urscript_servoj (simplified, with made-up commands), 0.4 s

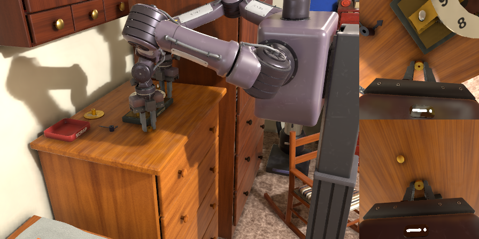R joints 109 22 -128 70 -67 27 -128, 601 -199 16, 0 0 -100, -100 7 0, 23. L joints 115 20 -125 95 -62 21 127, 504 97 17, 0 0 -100, -58 -81 0, 23. Torso joints 762. Base. Camera -125 1020 574, 43 -79 -43, -89 -46 -4
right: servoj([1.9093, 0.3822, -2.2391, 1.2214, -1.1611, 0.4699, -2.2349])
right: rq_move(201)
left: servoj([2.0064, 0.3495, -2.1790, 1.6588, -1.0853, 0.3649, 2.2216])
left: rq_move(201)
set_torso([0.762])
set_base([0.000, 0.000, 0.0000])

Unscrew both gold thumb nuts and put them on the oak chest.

right: servoj([1.9099, 0.3824, -2.2388, 1.2226, -1.1617, 0.4708, -2.2345])
right: rq_move(174)
left: servoj([2.0066, 0.3481, -2.1787, 1.6564, -1.0867, 0.3674, 2.2206])
left: rq_move(176)
set_base([0.000, 0.000, -0.0001])
